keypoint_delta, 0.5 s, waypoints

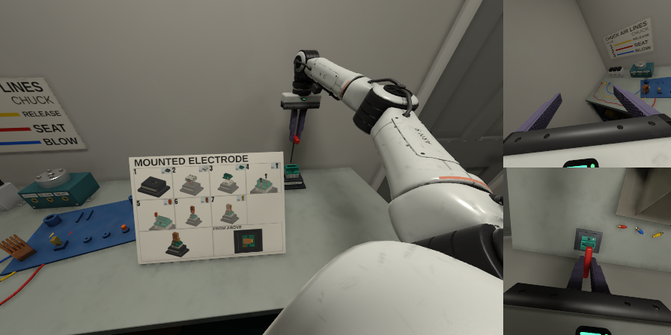R 173 277 627, 0 100 1, -99 0 -11, 15. L -584 34 -172, -78 26 56, 62 34 71, 128. Base. Head -42 34. Camera 1374, 0 56 83, 100 0 0

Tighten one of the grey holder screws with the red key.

R500507500485500498515500502 L500500500 B500500500 E500500
